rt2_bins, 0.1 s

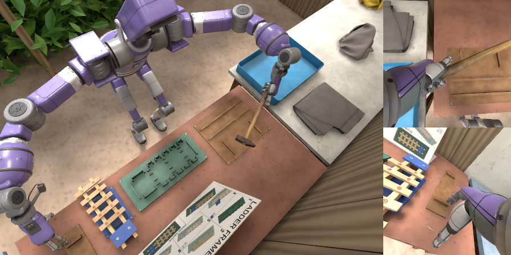R 525 -630 853, 1 0 -100, 100 -4 1, 96, tips 15 -12 123, 23 103 125, 6 106 125, -10 40 66. L 535 363 907, -44 -56 -70, -72 -25 65, 0, tips 64 -97 79, 22 -38 63, 5 -41 52, -12 -41 47. Base. Camera 781 -295 1770, -30 31 -90, 60 79 8

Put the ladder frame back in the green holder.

0 128 134 135 129 130 137 34 128 132 128 127 123 128 128 125 129 128 128 128 128 128 128 128 128 128 255 128 128 128 128 128 128 128 128 128 128 128 128 128 128 128
